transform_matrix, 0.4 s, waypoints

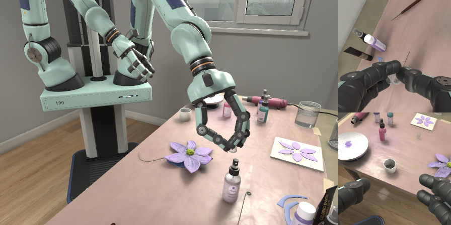R 357 199 963, 30 63 -72, 91 -42 0, 79, tips 0 -52 176, 15 50 178, -15 50 178. L 848 283 910, 61 15 -78, -27 -89 -38, 0, tips 0 14 175, 15 2 173, -15 -18 178. Camera 1217 9 1180, -87 28 -41, 31 95 1
right matrix: 0.301 0.907 0.296 0.357 0.651 -0.422 0.631 0.199 0.697 0.002 -0.717 0.963; gripper: 0.079; thumb: 0.000 -0.052 0.176; index: 0.015 0.050 0.178; middle: -0.015 0.050 0.178
left matrix: 0.745 -0.267 0.611 0.848 -0.439 -0.886 0.148 0.283 0.502 -0.379 -0.778 0.910; gripper: 0.000; thumb: 0.000 0.014 0.175; index: 0.015 0.002 0.173; middle: -0.015 -0.018 0.178

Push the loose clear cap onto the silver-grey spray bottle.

right matrix: 0.301 0.907 0.295 0.357 0.652 -0.422 0.631 0.199 0.696 0.002 -0.718 0.963; gripper: 0.080; index: 0.015 0.051 0.178; middle: -0.015 0.051 0.178
left matrix: 0.743 -0.276 0.610 0.866 -0.441 -0.887 0.136 0.283 0.504 -0.370 -0.780 0.903; thumb: 0.000 -0.002 0.168; index: 0.015 0.006 0.170; middle: -0.015 0.004 0.168
